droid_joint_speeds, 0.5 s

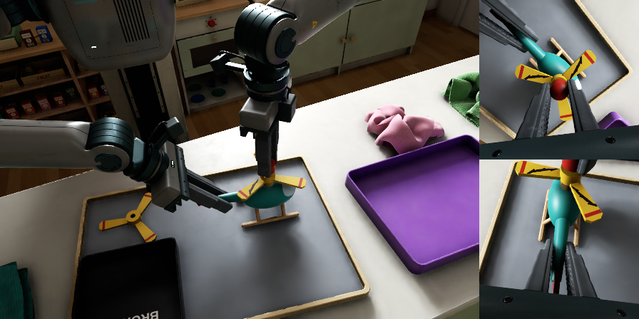R joints 89 17 -103 101 -91 37 -5, 563 151 780, 3 64 -77, 100 -4 0, 18. L joints 106 46 -105 111 99 -83 -64, 566 246 865, 0 0 -100, -81 59 0, 26. Torso joints 564. Camera 1016 108 1349, -70 13 -71, 25 97 -6

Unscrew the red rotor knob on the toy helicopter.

[0.00, 0.00, 0.00, 0.00, 0.00, 0.00, 0.00, 1.00, 0.08, -0.02, -0.11, 0.00, 0.03, 0.07, 2.10, 1.00, 0.001]
